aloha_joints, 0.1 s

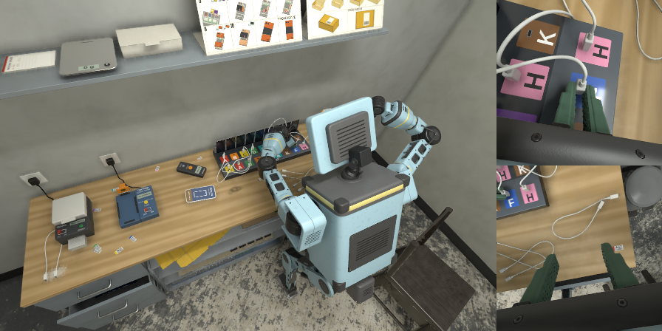R joints 155 70 -96 119 104 -98 51, 433 -335 1107, 26 1 -97, -1 -100 -2, 56. L joints 107 0 -84 47 107 -61 -51, 620 -113 867, -1 -62 -78, -100 0 2, 10. Torso joints 387. Base. Camera -238 676 2036, 54 -30 -78, -40 -91 6
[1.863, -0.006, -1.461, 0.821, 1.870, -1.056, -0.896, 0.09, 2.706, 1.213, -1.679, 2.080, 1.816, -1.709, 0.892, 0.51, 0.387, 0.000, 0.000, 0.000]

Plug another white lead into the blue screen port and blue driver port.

[1.846, -0.017, -1.460, 0.801, 1.866, -1.046, -0.915, 0.00, 2.704, 1.213, -1.680, 2.076, 1.814, -1.708, 0.887, 0.51, 0.386, 0.000, 0.000, -0.001]
